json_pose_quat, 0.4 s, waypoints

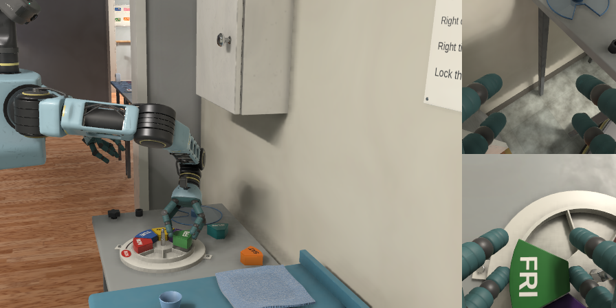R 413 -310 923, -41 -51 -75, -78 62 1, 47, tips 19 -32 131, 19 32 131, -19 32 131, -19 -32 131. L 429 267 1002, 52 -57 -64, -74 -67 0, 58, tips 19 37 131, 19 -37 131, -19 -37 131, -19 37 131. Base. Camera -174 -1473 1490, 52 82 -26, 85 -53 3
{"right": {"position": [0.413, -0.310, 0.923], "rotation": [0.318, 0.409, -0.842, 0.151], "gripper": 0.047, "thumb": [0.019, -0.032, 0.131], "index": [0.019, 0.032, 0.131], "middle": [-0.019, 0.032, 0.131], "ring": [-0.019, -0.032, 0.131]}, "left": {"position": [0.429, 0.267, 1.002], "rotation": [0.170, 0.828, -0.368, 0.388], "gripper": 0.058, "thumb": [0.019, 0.037, 0.131], "index": [0.019, -0.037, 0.131], "middle": [-0.019, -0.037, 0.131], "ring": [-0.019, 0.037, 0.131]}, "base": [0.000, 0.000, 0.000]}

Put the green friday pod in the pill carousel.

{"right": {"position": [0.412, -0.310, 0.903], "rotation": [0.318, 0.416, -0.838, 0.152], "gripper": 0.048, "middle": [-0.019, 0.029, 0.131], "ring": [-0.019, -0.029, 0.131]}, "left": {"position": [0.428, 0.267, 1.002], "rotation": [0.171, 0.827, -0.370, 0.387]}}
